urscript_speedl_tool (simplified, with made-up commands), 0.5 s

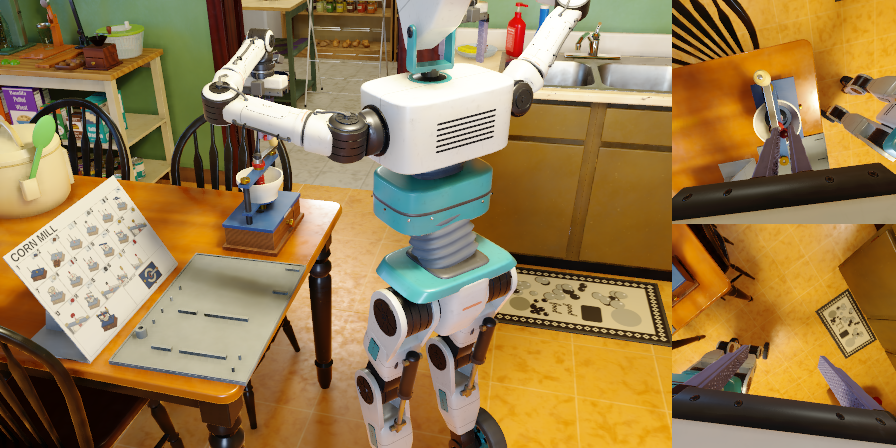R 358 516 1882, 0 100 0, 86 0 51, 128. L -215 655 1695, -2 100 -5, 95 0 -32, 15. Base. Camera 1732, -1 49 87, 100 3 0

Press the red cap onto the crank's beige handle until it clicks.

right: speedl(in_tool([0.000, 0.000, 0.000, 0.00, 0.00, 0.00]), a=5)
right: rq_move(0)
left: speedl(in_tool([0.176, -0.043, -0.073, 0.00, -0.01, -0.07]), a=5)
left: rq_move(255)
set_base([0.000, 0.000, 0.000])
